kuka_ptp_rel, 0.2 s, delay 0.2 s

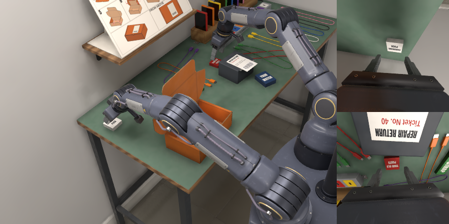R joints 16 54 -17 46 1 60 -25, 652 -461 63, 24 -1 -97, 3 100 0, 63. L joints -6 64 0 50 -23 31 12, 783 114 76, 60 -14 -78, 9 99 -11, 68. Torso joints 512. Base. Camera -90 802 1054, 48 -56 -68, -80 -59 -8

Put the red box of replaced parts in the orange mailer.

R: PTP_REL {A1 0.46, A2 1.26, A3 0.17, A4 -0.12, A5 0.11, A6 -1.10, A7 -0.11}
